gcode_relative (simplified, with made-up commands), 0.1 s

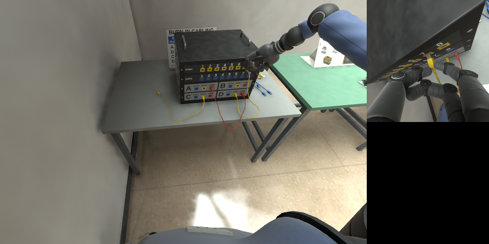R 893 -481 1077, 45 38 -81, -38 -74 -56, 0, tips 0 -2 171, 15 22 176, -15 -24 120. Base. Head -7 49. Camera 133 -19 1563, 64 -8 -76, -13 -99 -1

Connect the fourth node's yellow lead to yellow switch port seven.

G91 G1 X0.9 Y-0.1 Z0.0 A0.2 B0.0 C0.0 S0.0
